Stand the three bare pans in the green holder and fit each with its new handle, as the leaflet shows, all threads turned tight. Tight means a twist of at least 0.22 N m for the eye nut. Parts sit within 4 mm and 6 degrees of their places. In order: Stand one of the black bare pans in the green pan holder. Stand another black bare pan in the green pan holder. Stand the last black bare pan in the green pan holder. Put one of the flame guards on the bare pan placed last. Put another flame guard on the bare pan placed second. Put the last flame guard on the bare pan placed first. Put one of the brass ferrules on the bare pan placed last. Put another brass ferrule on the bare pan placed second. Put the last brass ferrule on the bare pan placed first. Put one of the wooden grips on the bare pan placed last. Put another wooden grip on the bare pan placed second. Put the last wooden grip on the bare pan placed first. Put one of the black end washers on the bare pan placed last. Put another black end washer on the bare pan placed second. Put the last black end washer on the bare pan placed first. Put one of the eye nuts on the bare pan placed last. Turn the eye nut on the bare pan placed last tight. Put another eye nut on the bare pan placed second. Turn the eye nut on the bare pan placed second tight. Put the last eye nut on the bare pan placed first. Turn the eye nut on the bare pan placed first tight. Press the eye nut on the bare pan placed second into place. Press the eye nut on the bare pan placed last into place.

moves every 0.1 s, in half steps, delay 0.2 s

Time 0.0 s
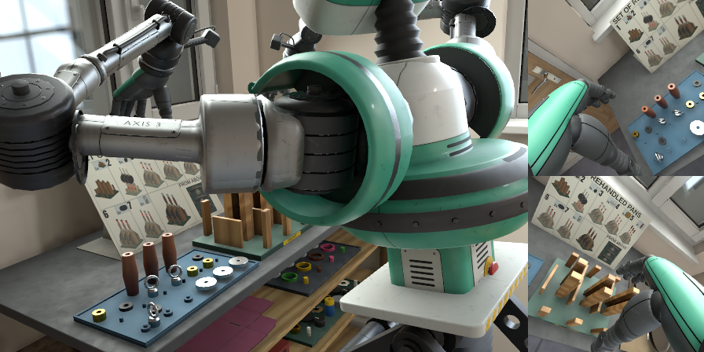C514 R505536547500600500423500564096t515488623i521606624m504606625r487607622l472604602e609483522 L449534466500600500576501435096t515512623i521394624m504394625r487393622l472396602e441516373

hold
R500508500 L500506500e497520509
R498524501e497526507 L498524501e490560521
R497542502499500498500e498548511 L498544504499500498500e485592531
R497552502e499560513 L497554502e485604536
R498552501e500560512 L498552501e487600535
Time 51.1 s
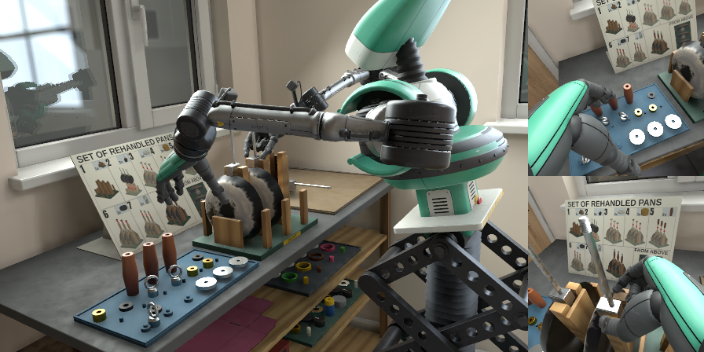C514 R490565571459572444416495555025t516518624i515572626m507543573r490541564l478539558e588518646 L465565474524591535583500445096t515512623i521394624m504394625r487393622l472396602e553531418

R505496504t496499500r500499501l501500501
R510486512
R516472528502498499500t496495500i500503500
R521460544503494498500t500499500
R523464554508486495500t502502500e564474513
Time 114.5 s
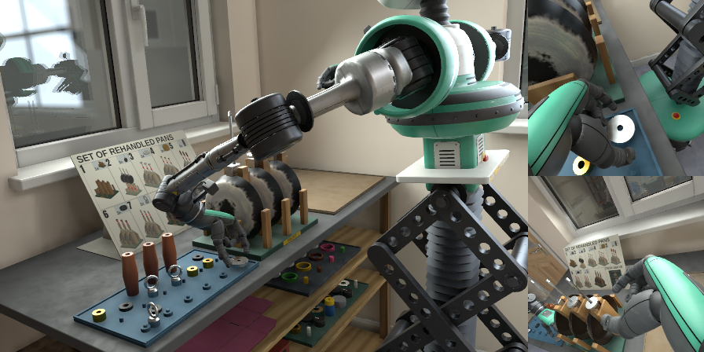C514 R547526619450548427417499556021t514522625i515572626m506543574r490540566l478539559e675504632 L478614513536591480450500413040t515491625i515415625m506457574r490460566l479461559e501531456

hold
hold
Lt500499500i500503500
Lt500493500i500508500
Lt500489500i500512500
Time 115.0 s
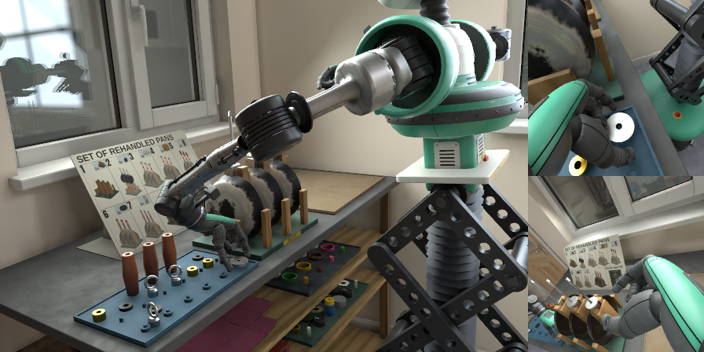C514 R547526619450548427417500556021t514522625i515572626m506543574r490540566l478539559e675504632 L478616513536591480450500413040t515491625i515416625m506457574r490460566l479461559e501532457

Lt500490500i500512500
Lt500490500i500498500
Lt500499499i500503499
Lt500494499i501510498m500500498r500500498l500500499
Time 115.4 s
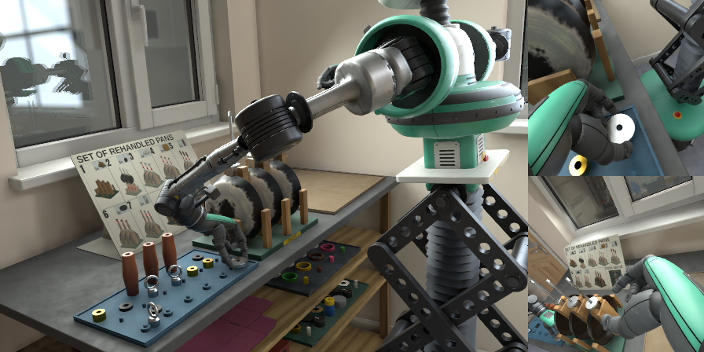C514 R547526619450548427417499556021t514522625i515572626m506543574r490540566l478539559e675504632 L478616513536591480450500413026t515483625i515426626m506457574r490460566l479461559e501532457

Lt501490497i502518496m500500497r500500497l501500497
Lt501485497i502517496m500500497r500500497
Lt502483496i502517496m500500497r500500497l501499497
Lt501483497m500500497r500500497
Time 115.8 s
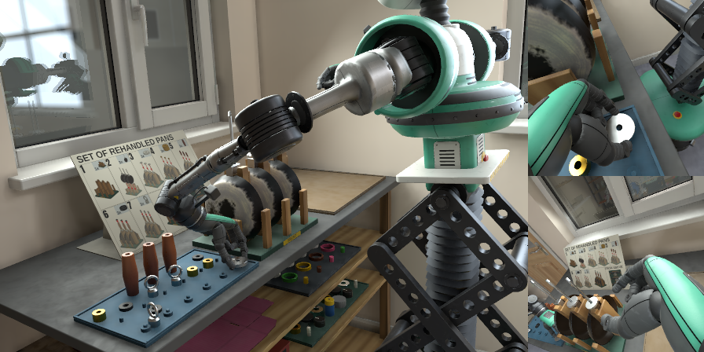C514 R547526619450548427417500556021t514522625i515572626m506543574r490540566l478539559e675504632 L478616513536591480450500413024t515482624i516428625m506457572r490460564l479461557e501532457

Lm500500497r500500497l500500498
Lm500500497r500500497l500500498
L500496500
L500482500t502484497m500500497r500499497l500499498
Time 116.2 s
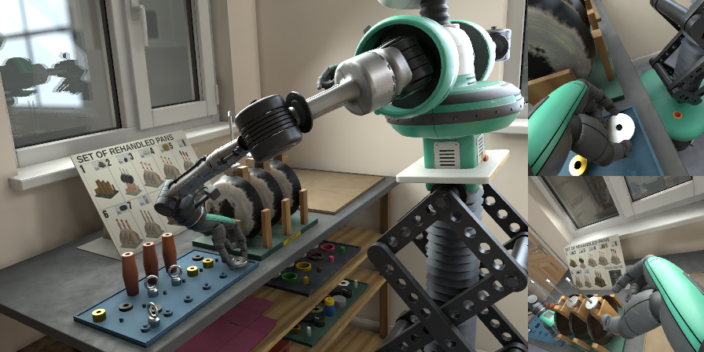C514 R547526619450548427417499556021t514522625i515572626m506543574r490540566l478539559e675504632 L478616513536591480450500413024t515481624i516428625m506457568r490460560l479460554e501532457

L500464500
L498434501m500500497l500499498
L499408503m500499498r499499499
L501392504
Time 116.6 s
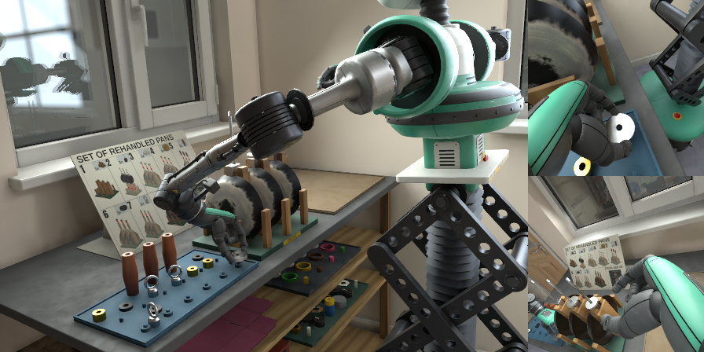C514 R547526619450548427417500556021t514522625i515572626m506543574r490540566l478539559e675504632 L478611513535591480450500413024t515481624i516428625m507457565r490459557l479459552e501530456

L501388509
L499390520m500499499r500498499l500499500e500466488
L497394528e494470502
L498394537e493474507
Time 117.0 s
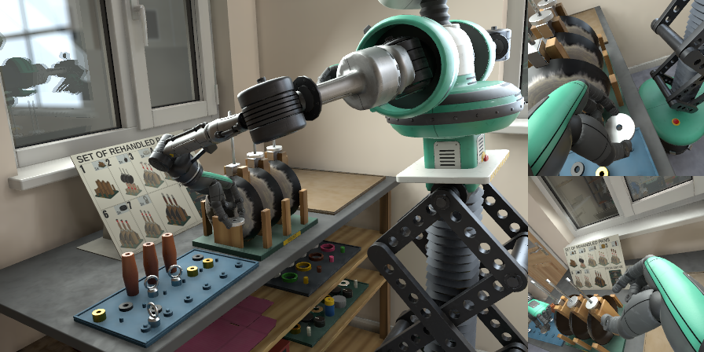C514 R547526619450548427417499556021t514522625i515572626m506543574r490540566l478539559e675504632 L478588515535592480450500413024t515481624i516428625m506456563r490458556l478459551e503523449

L498394542e490476514
L500396543e485480521
L497398543e482478528
L497398543e484476530
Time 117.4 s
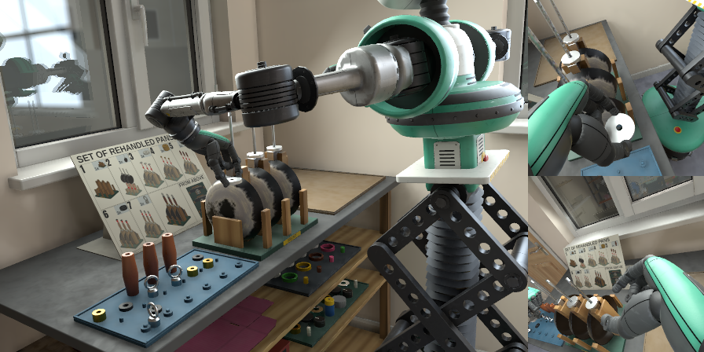C514 R547526619450548427417500556021t514522625i515572626m506543574r490540566l478539559e675504632 L478566522535592480450500413025t515481624i516428625m506455562r490457556l478458551e501517450

L498398544e482474535
L498398549
L498402552
L496412560
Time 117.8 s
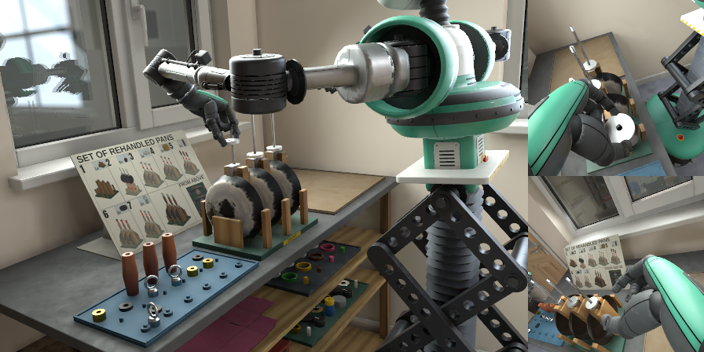C514 R547526619450548427417500556021t514522625i515572626m506543574r490540566l478539559e675505632 L477545531535591480451500413025t515481624i516428625m506455562r490457556l478458551e498512457

L496428567
L498460566
L499490553
L499508532
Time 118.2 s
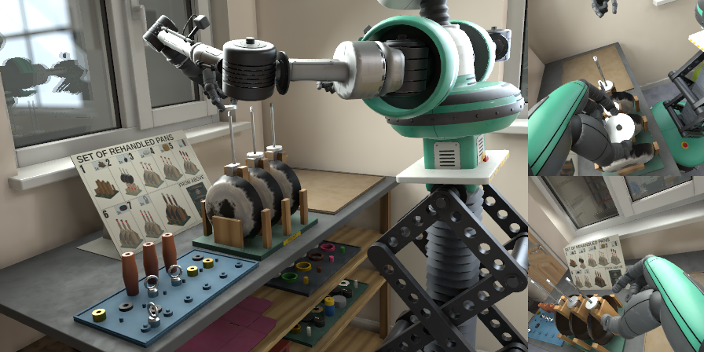C514 R547526619450548427417499556021t514522625i515572626m506543574r490540566l478539559e675505632 L477527545535591480450500413025t515481624i516428625m506455562r490457556l478458551e494507469

L499510513502500499500
Lt503483497e500496500
hold
L500500500
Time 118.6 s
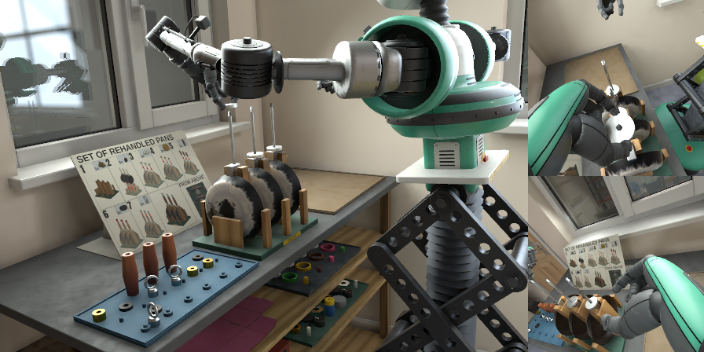C514 R547526619450548427417500556021t514522625i515572626m506543574r490540566l478539559e675505632 L477529551536591480450500413025t515481624i516428625m506455562r490457556l478458551e492506476

hold
hold
L502502499501500502500
L502504499504500502500
L503506501505500504500
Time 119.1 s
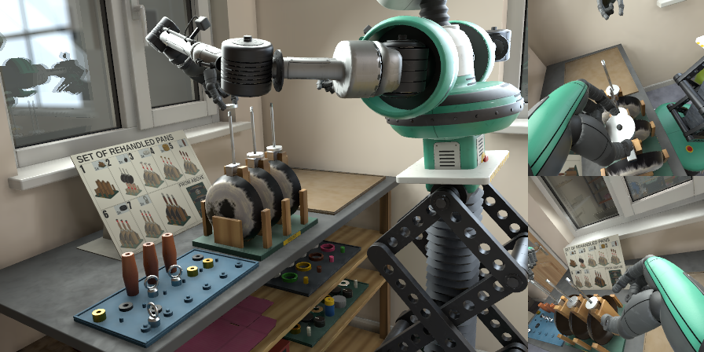C514 R547526619450548427417500556021t514522625i515572626m506543574r490540566l478539559e675505632 L477529551536591480450501413025t517481624i516428625m506455562r490457556l478458551e493506476

L501508502505500504500
L501510502
L500510500501500502500
L500508500
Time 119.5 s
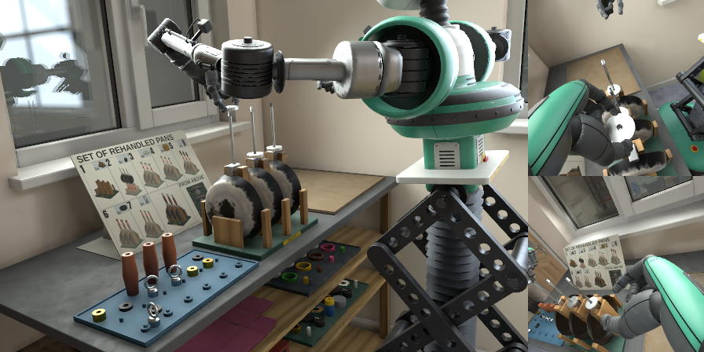C514 R547526619450548427417499556021t514522625i515572626m506543574r490540566l478539559e675505632 L477530551534593483450502413025t517481624i516428625m506455562r490457556l478458551e493506474

L500506500
hold
hold
hold
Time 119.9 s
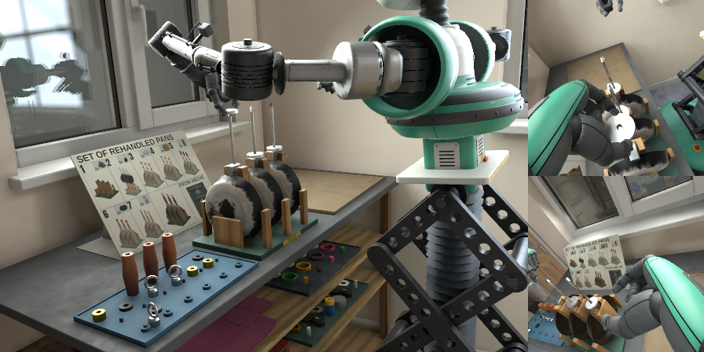C514 R547526619450548427417500556021t514522625i515572626m506543574r490540566l478539559e675505632 L477532551533593483450502413025t517481624i516428625m506455562r490457556l478458551e493507474

L502514499t500483497
L502532499
L500552500
L501566502
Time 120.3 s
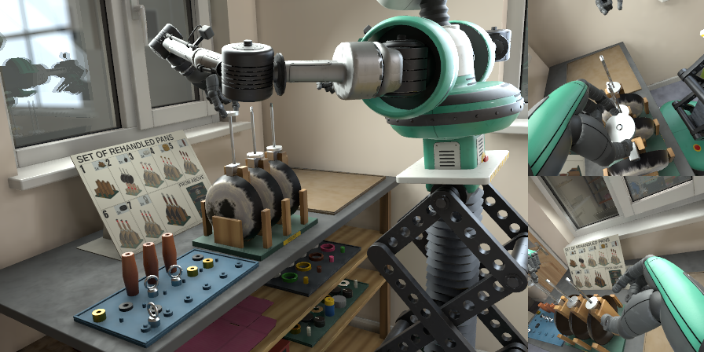C514 R547526619450548427417499556021t514522625i515572626m506543574r490540566l478539559e675505632 L477534551533593483450502413025t516481624i516428625m506455562r490457556l478458551e493508473

L501574502
L500576500e503522493
L500574500e505518492
L501570502
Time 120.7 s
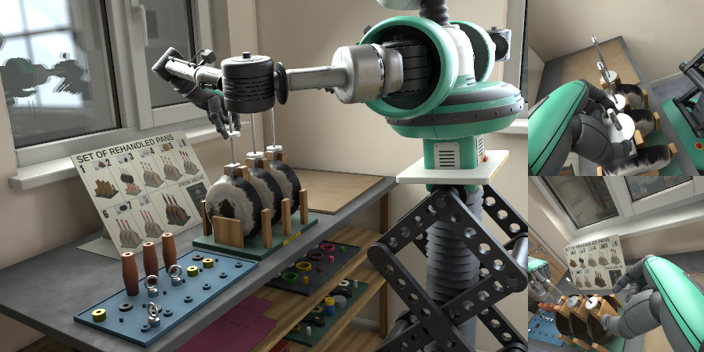C514 R547526619450548427417500556021t514522625i515572626m506543574r490540566l478539559e675505632 L477548551533593483450502413025t515481624i516428625m506455562r490457556l478458551e493513472

L501558502
L501540502
L500524500
L500514500t502487498i501513498
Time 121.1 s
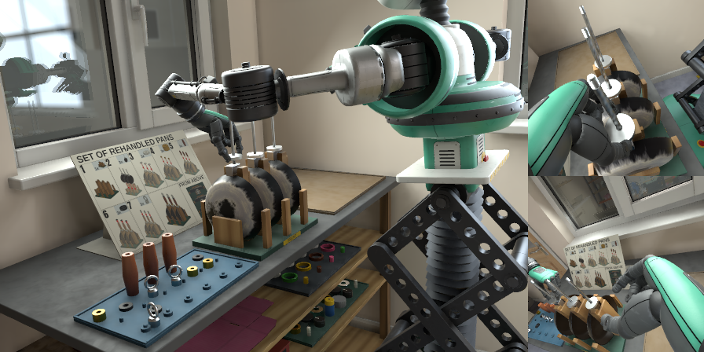C514 R547526619450548427417500556021t514522625i515572626m506543574r490540566l478539559e675504632 L477562551533593483450502413025t515481624i516428625m506455562r490457556l478458551e493517472

Lt500496499i500504499
Lt500501500i500499500
hold
Lt500502500i501498500
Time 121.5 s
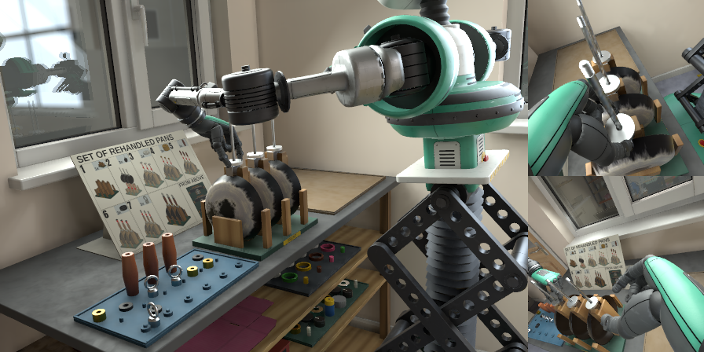C514 R547526619450548427417499556021t514522625i515572626m506543574r490540566l478539559e675504632 L477564552533593483450502413026t515482624i515428625m506455562r490457556l478458551e493519472

Lt500502500i500498500
Lt500505500i500494500m500501502r500501501l500501501
Lt500508500i500491500m500501506r500501502l500500503
Lt500506500i500492500r500502506l500501504
Lm500500506r500501504l501503504
Lm500500506r500502506l501502505
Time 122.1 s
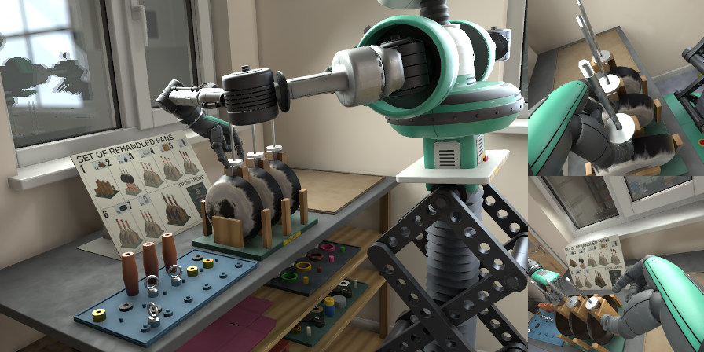C514 R547526619450548427417500556021t514522625i515572626m506543574r490540566l478539559e675504632 L477565552533593483450502413035t515488624i516420625m506456565r490457557l478459552e493519472

Lr500501505
Lm500500503r500501503
Lr500500502l500500501
hold
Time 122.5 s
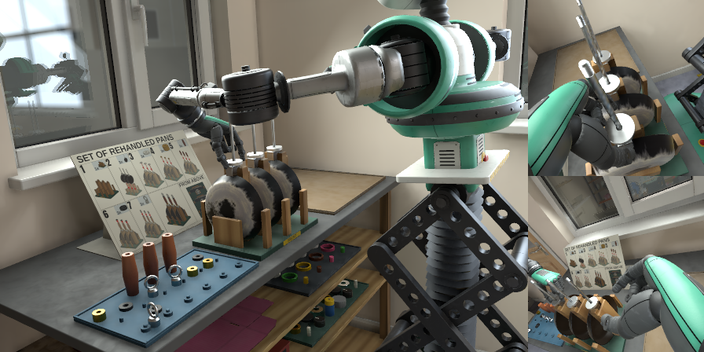C514 R547526619450548427417500556021t514522625i515572626m506543574r490540566l478539559e675504632 L477565552533593483450502413040t515491624i516416625m506456573r490460564l478461558e494519472

hold
L500482500l501500501
L500462500
L501430497
L501406497e499466498
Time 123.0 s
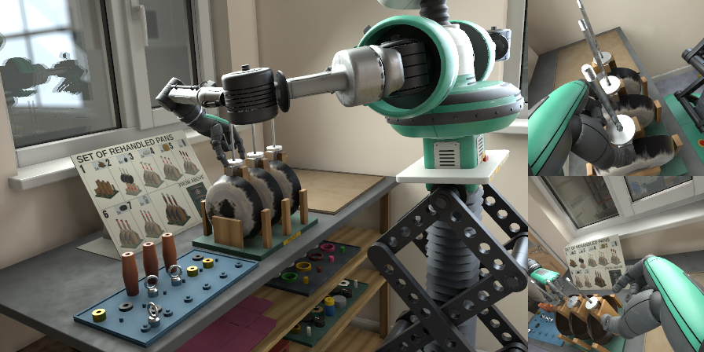C514 R547526619450548427417500556021t514522625i515572626m506543574r490540566l478539559e675504632 L477562552533593483450502413040t515491624i516416625m506456574r490460566l479461560e493518472

L499390496e498458501
L496390491500498500500t499497500i499503500e500460500
L493404474500494500500t499491500i499509500e505466485
L486422457500488500500t500488500i500511500
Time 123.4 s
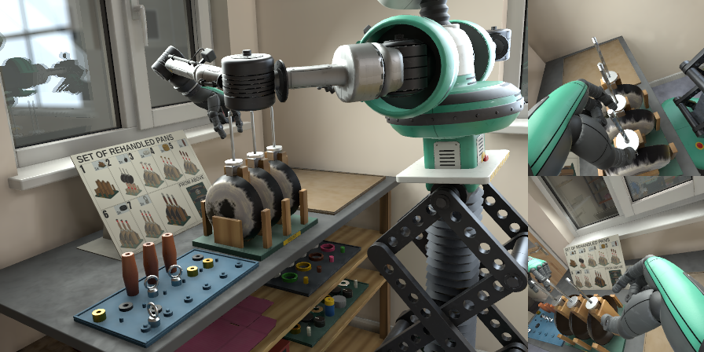C514 R547526619450548427417500556021t514522625i515572626m506543574r490540566l478539559e675504632 L477543551533593484450502413040t515491624i516416625m506456574r490460566l479461560e493512472

L481458438499478498500t500499500i500502500
L479490430501468497500t501494499i501506499m500500499r500500499l500500499
L481524434500464500500t500498500i500503500m500500501r499500500l500500499
L483544444500462500500t500497500m500500501r499500500l500501500
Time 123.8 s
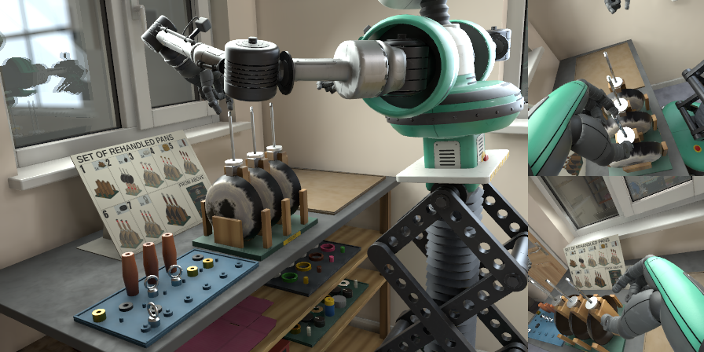C514 R547526619450547427417500556021t514522625i515572626m506543574r490540566l478539559e675504632 L474530541535593488462502408028t515483624i515424625m506456574r490460566l479461560e495507465

L487558454500460500500t500499500i500501500r500500501l500500501
L488566460499460498500t501491499i501508499m500500498r501500498l500500499
L489570464499462498500t500499500i500501500m499500500r501500500l500499500
L491572468499462498500t500494499i500506499m500500499r500500499l500500499
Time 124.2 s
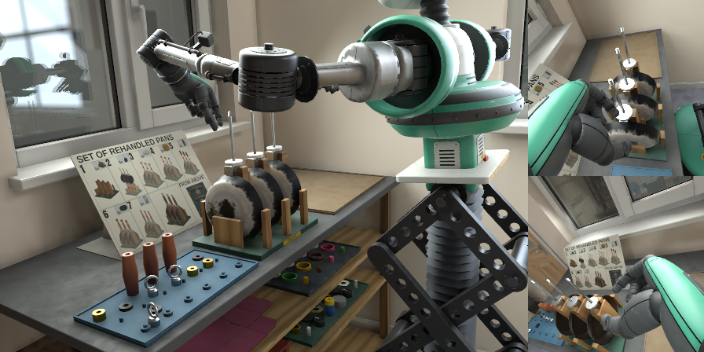C514 R547526619450548427417500556021t514522625i515572626m506543574r490540566l478539559e675504632 L470539530537593498489503401022t515479624i515429625m507456574r490460566l479461560e502510449

L493572471499462498500t499503501i499496501m500500501r500500501l500500501
L494572473501460497500
L493574474502460499500
L493574474500460500500
